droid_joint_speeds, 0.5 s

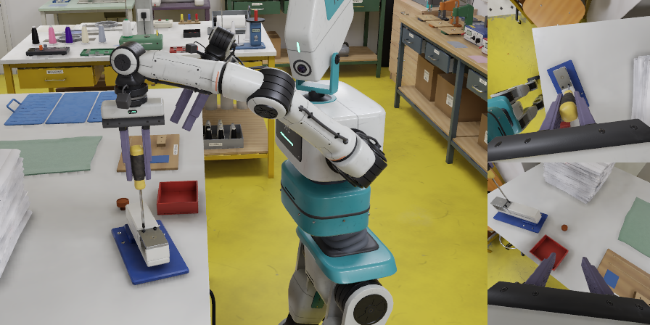R joints 106 64 -58 132 -80 99 53, 389 -216 201, 52 16 -84, 29 -96 0, 66. L joints 133 12 -129 50 -41 99 110, 548 163 226, 0 0 -100, 99 -13 0, 29. Torso joints 396. Base. Camera 646 1449 791, -23 -89 -39, -97 26 -1

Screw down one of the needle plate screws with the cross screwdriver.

[0.00, 0.00, 0.00, 0.00, 0.00, 0.00, 0.00, 0.49, 0.04, 0.00, -0.12, 0.08, 0.09, -0.10, 0.47, 0.92, 0.000, 0.000, 0.000, 0.000]
